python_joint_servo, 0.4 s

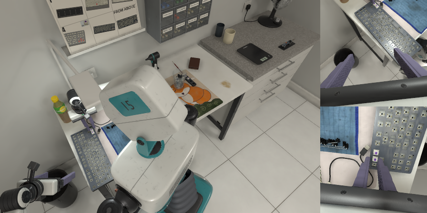R joints 93 9 -86 69 -90 96 -95, 523 -26 51, 0 -2 -100, 42 91 -2, 20. L joints 85 91 -59 130 115 -76 -12, 368 256 172, 33 -47 -82, -82 -57 0, 104. Torso joints 195. Base. Camera -165 268 1021, 36 -51 -78, -82 -57 -1
right.servo_j([1.616, 0.162, -1.502, 1.213, -1.563, 1.676, -1.654])
right.gripper.move(0.020)
left.servo_j([1.488, 1.585, -1.029, 2.266, 2.014, -1.321, -0.217])
left.gripper.move(0.104)
torso.move(0.195)
base.move(0.000, 0.000, 0.000)

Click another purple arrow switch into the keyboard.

right.servo_j([1.650, 0.427, -1.462, 1.474, -1.507, 1.738, -1.365])
left.servo_j([1.488, 1.586, -1.029, 2.266, 2.014, -1.321, -0.217])
